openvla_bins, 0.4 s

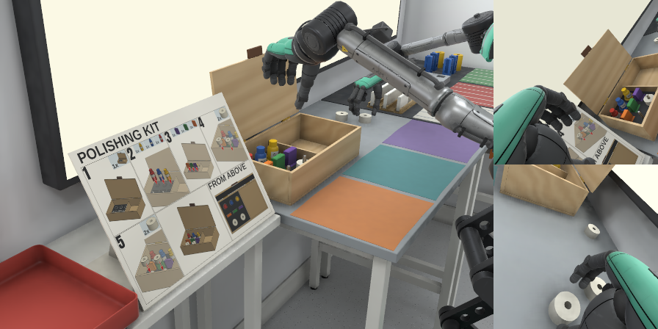R 389 -174 1817, -9 96 25, -91 3 -41, 55, tips 15 12 124, 24 82 125, 6 82 125, -10 40 66, -22 39 60. L 85 -135 1003, -11 70 71, 26 71 -66, 51, tips 15 -14 125, 21 -80 125, 4 -80 125, -12 -81 122, -28 -83 110. Base. Camera 1439, 0 -91 -42

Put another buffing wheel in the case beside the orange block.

127 135 132 128 128 128 147 128 128 128 128 128 128 128 128 128 128 128 128 128 128 128 128 128 128 128 128 128 138 128 128 128 128 128 128 128 128 128 128 128 128 128 128 128 128 128 128
